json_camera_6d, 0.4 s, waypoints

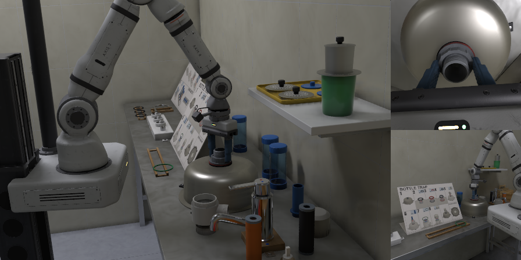R 79 81 1544, 4 96 28, -69 -18 70, 57. Base. Camera 1450, -5 -96 -28
{"arm": {"position": [0.079, 0.081, 1.544], "rotation": [-0.724, 0.217, -0.655, -0.689, -0.176, 0.703], "gripper": 0.057}, "base": [0.000, 0.000, 0.000]}

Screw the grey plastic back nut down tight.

{"arm": {"position": [0.078, 0.078, 1.544], "rotation": [-0.730, 0.216, -0.649, -0.683, -0.177, 0.709], "gripper": 0.084}, "base": [0.000, 0.000, 0.000]}
